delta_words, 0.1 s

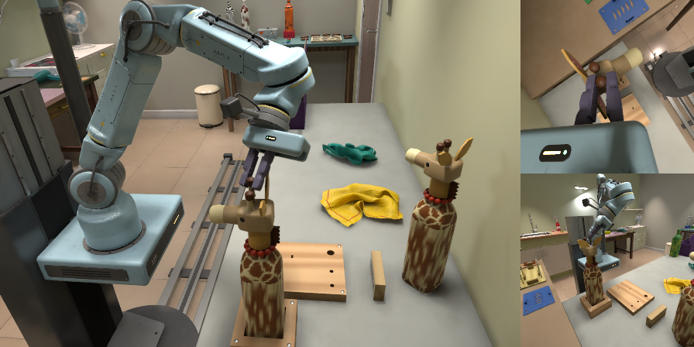R -37 306 529, -37 71 -60, -86 -1 51, 12. Camera 666, -3 49 87, 100 6 0

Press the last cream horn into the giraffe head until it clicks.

R down 8 close 6
